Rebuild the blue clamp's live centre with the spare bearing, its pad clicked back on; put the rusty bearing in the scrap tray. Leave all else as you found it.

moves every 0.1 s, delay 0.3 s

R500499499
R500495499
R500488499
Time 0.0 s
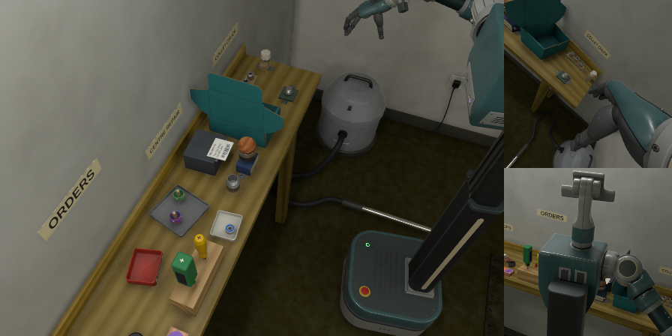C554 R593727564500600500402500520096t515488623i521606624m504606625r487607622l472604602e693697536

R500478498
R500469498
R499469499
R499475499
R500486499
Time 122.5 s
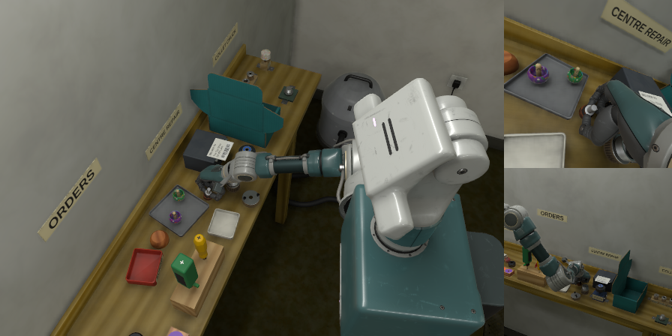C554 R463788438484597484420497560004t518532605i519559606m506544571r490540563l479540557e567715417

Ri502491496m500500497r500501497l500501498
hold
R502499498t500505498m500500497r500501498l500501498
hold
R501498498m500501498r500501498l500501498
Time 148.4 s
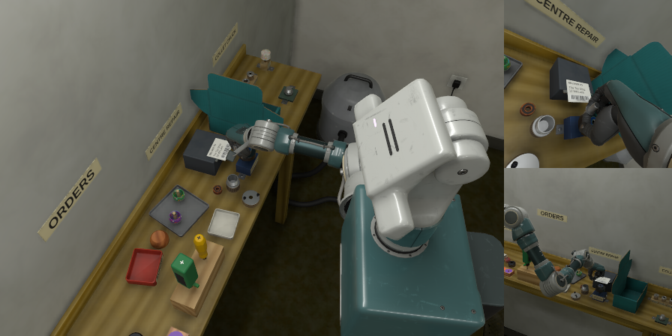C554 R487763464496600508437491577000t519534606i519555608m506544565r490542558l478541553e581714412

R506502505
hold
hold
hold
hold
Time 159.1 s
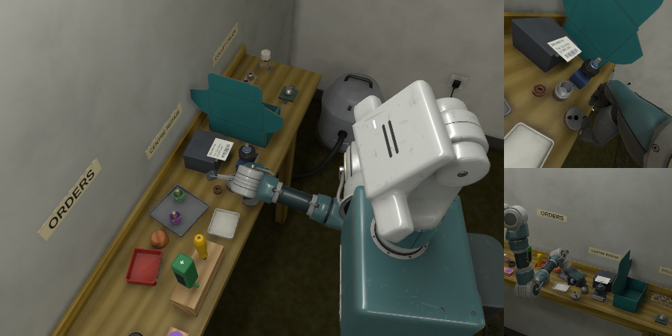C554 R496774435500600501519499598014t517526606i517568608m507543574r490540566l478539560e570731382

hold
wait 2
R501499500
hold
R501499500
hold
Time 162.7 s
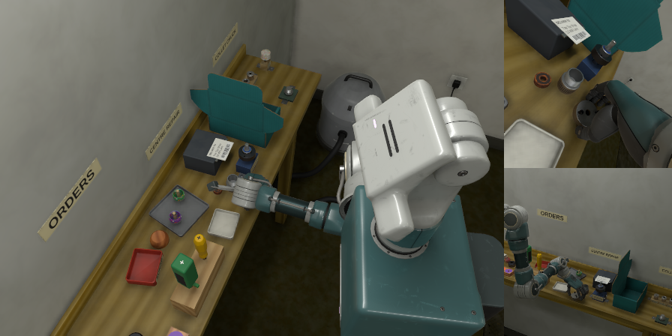C554 R496787435500600500520500598060t515512624i521587625m504587625r488587622l472589609e569732380

Rt500505500i500489500m500489500r500489500l500490500
Rt500504500m500490500
Rt500504500i500495500m500499500r500495500
Rt500510499i500497499m500499499r500496500l500497499
Rt502528495i500488498m500495499
Rt504542487i499478495m500488497
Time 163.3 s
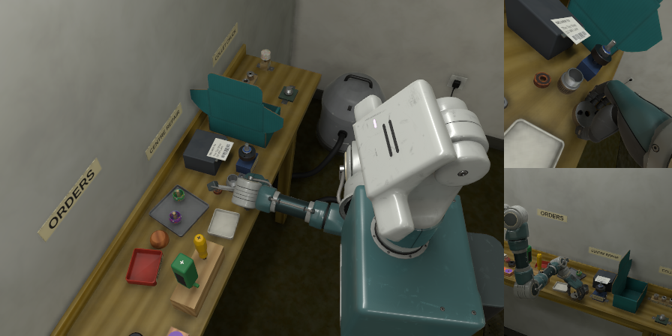C554 R496787435500600500520500598051t515512624i521578626m504578625r488578622l472579610e569732380

Rt504544485i499475494m500486497
R501494499i499473493m500483496r500498500l500498500
R501487499t503538487i499475494m501484496r500497500l500497500
R500475500500497500500t503533491i499479496m501486497e506497509
R500464500500491500500t502525494i500483497m501489498
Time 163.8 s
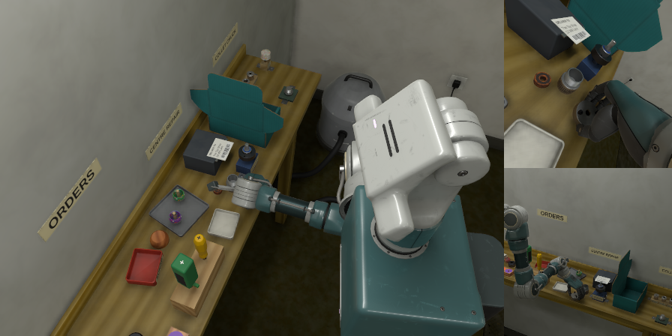C554 R496787435500600500520500598047t515517624i521579625m504580625r488574622l472576609e569732380

R500457502500486500500t501519496i500486498m501491498
R501458504500484500500t500514498i500489499m501493499
R500461507500483500500t499510499i499492499m500494499
R499465510500482500500t499509499e515486528
R499470514500482500500t500514498i499491499m500494499
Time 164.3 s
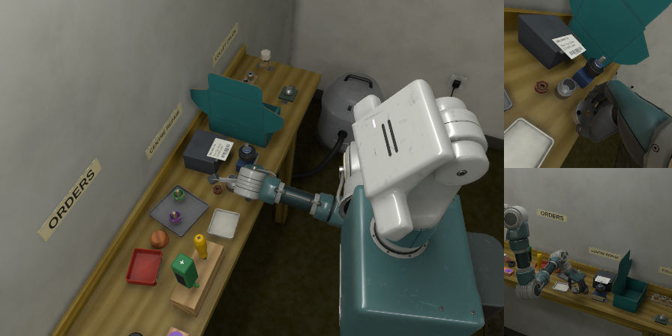C554 R496774436500600500509500600048t516516624i521579625m504579625r488572622l472573609e573730384

R499473519500482500500t501520496i500489498m500493498
R498479523499482500500t502525495i500486498m501492498
R497484527500482500500t502526495m501491498
R498491531500482500500
R498497533500482500500t502525495m500491498
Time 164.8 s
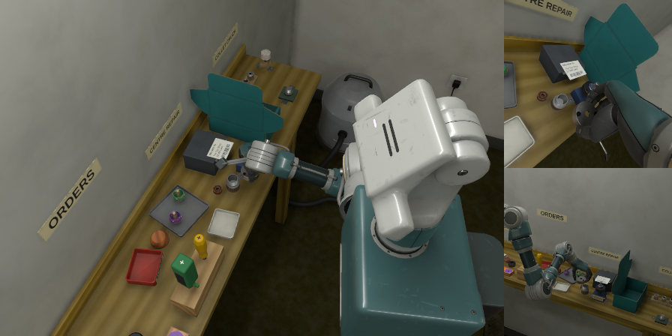C554 R495757443500600500477500597048t515514624i521578625m504578625r488571622l472573609e581723397

R498500535500483500500
R498503536500485500500t502523496e502478526
R498504531501488500500
R499506521501492500500t501522496i499487498m500492498
R500506509t501521496
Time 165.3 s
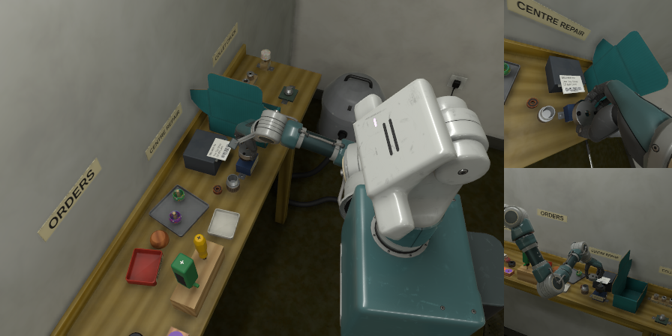C554 R494753459500600499447501585048t515515624i522578626m504579626r488571622l472573609e585713411

R500502502i499488498
Rt501520496
hold
hold
R501504499
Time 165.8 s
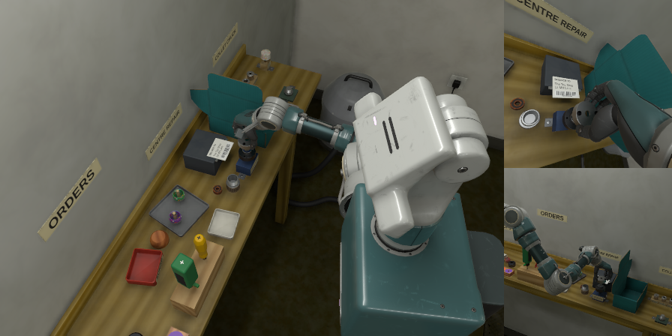C554 R493756469500600500437500577048t515515624i521578625m504579625r488571622l472573609e584708417

R500511498t501522496i499487498m501492498
R500517498500499500500
R500517499
R501515499
R501511498
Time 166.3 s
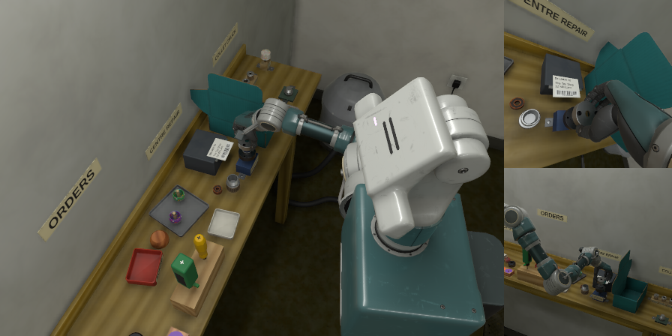C554 R493758470500600500437500578048t515515624i521578625m504579625r488571622l472573609e584709417

R500507498
R500506498
R501504499
R501502499
hold
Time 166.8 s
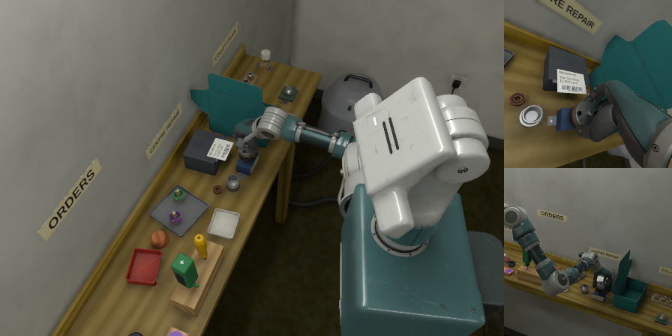C554 R493766469500600500436500577048t515515624i521578625m504579625r488571622l472573609e583711415

hold
Rt501516498i500491499m500494499
Rt500505500i500497500m500498500
R501501498t500499500i500501500m500501500r500501500l500501500
Rt500499500i500502500m500502500r500502500l500502500
Rt500499500i500502500m500502500r500503500l500503500
R501499499t500498500i500502500m500502500r500503500l500503500
R500491499t500494500i500506500m500506500r500508500l500508500
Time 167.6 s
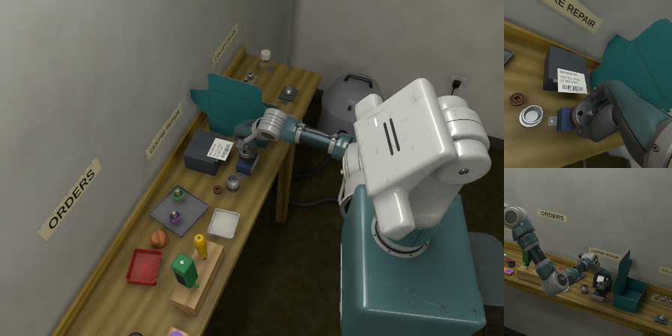C554 R493767469500600500436500577050t515514625i521579626m504579625r488571622l472573609e583712414

R500481498t500490500i500511500m500511500r500515500l501514500
R498472491500499501500i500508500m500508500r500515500
R495466482500498500500
R490467468500497500500l500503499
R486472457500496500500e500499501
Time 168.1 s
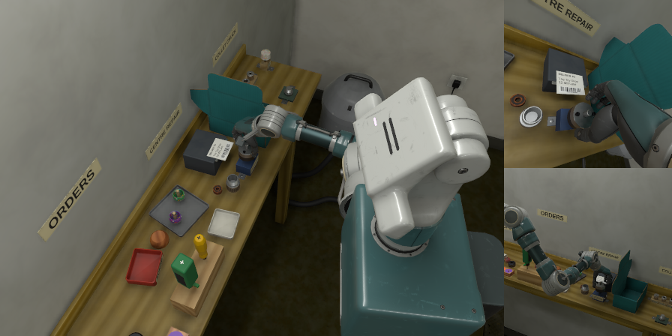C554 R493764469500600500436500577063t515508625i521586626m504586625r487581622l472584610e583711415

R484478450500495500500e498502500
R483481448500494500500t500501500l500501500e494504500
R483483448500494500500e491506499
R483485447499493500500e488506500
R482486447499493500500e484506500
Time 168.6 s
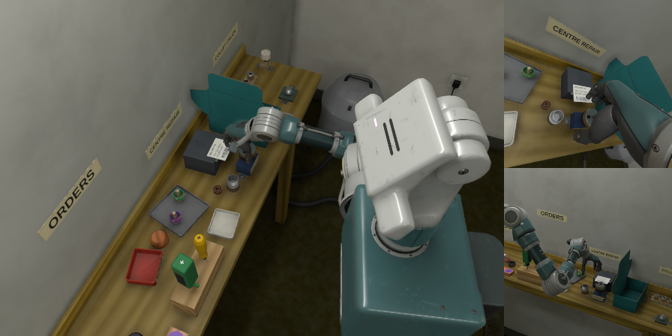C554 R487748450500600500431500572073t515503625i521590626m504590625r487591622l473592608e585710415

R482486447500493500500
R483486447500493500500
R483486447500492500500
R483486447499492500500
R483486447499493500500
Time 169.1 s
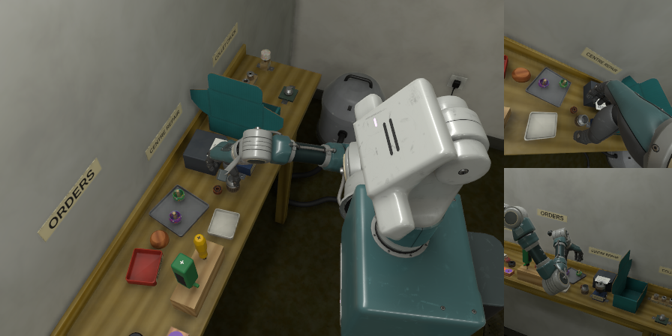C554 R478740422500600500423499563072t515503625i521590626m504590625r487591622l473592608e577714415

R483486447500493500500
R483486447500493500500
R484486447500493500500e458511486
R484486446500493500500e456510483
R484487446500494499500e456509477
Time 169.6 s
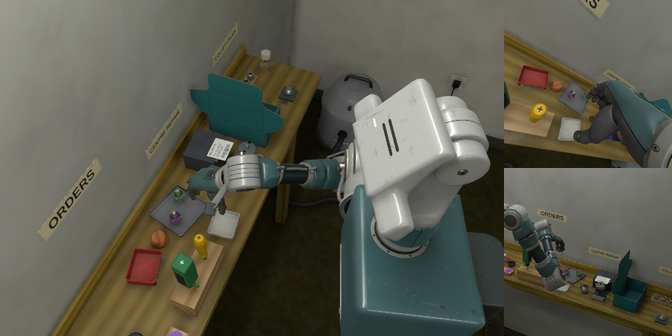C554 R469733395500600500415499552072t515503625i521590626m504590625r487591622l473592608e561720411

R483489447499495500500e457508472
R484492449499495500500e462506471
R486495453500496500500e469504473
R491501466500497500500e482502480
R495506479
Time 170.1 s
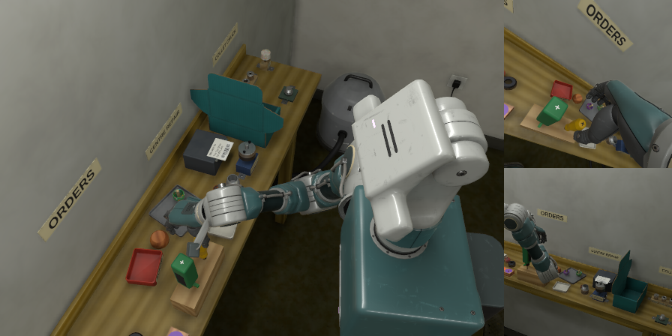C554 R460726368500600500410500543072t515503625i521590626m504590625r487591622l473592608e538726400

R499506491
hold
hold
hold
hold
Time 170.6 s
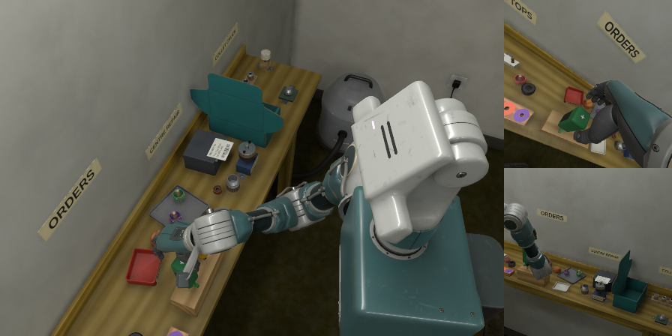C554 R456727355500600500408500540072t515503625i521590626m504590625r487591622l473592608e529727390

hold
R501499498
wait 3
R501505499500502500500t500504500i500496500m500495500r500496500l500495501
R501511499500504500500
R501521499501504500500t500504500i500496500m500495500r500496500l500495501
R501530499501504500500t500504500i500496500m500496500r500496500l500498500
R501537499t500504500i500498500m500499500
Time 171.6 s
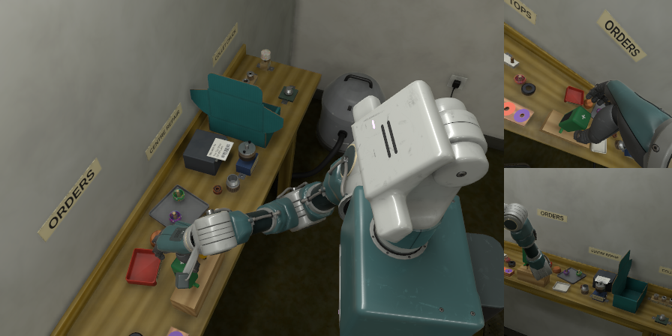C554 R456729355500600500409500541068t515505625i521588626m504588625r488589622l473589609e529727390

R501539499t501518498i500491499m500495499
R501533499t500502500i500499500m500499500
R501524499t500497500e512500505
R501515499500500501500e507499505
R501509499m500501500
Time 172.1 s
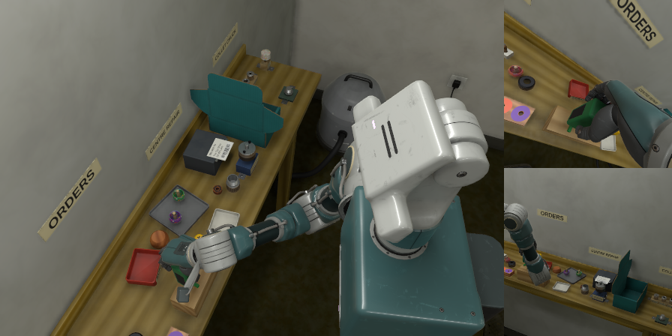C554 R456744355501600500411500546055t515513624i521583625m504584625r488584622l473586609e538730390

R501505499
hold
hold
hold
Rt500505500i500495500m500495500r500495500l500495500
